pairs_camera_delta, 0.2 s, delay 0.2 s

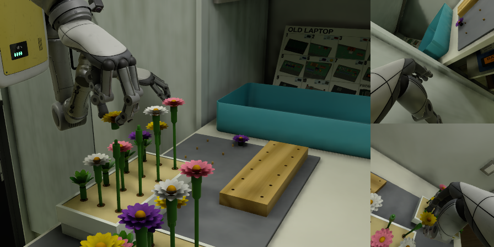R -114 -18 663, 1 94 34, 79 20 -58, 30, tips 15 26 134, 26 72 135, 7 72 136, -11 46 62. L -119 -63 1326, 19 75 63, -97 22 3, 104, tips 9 10 133, 25 -112 135, 6 -113 135, -11 -113 131. Base. Camera 459, -1 -94 -34

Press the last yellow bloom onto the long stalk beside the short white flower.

R: position x=+0 y=+15 z=+5 rotation rx=+0.0 ry=+0.0 rz=+0.0 grip=-13 thumb thumb_x=-3 thumb_y=+7 thumb_z=-2 index index_x=+0 index_y=-2 index_z=-1 middle middle_x=+0 middle_y=-3 middle_z=-1 ring ring_x=+0 ring_y=-1 ring_z=+0 | L: position x=+0 y=+0 z=+0 | base forward=+0 left=+0 turn_left=+0.0
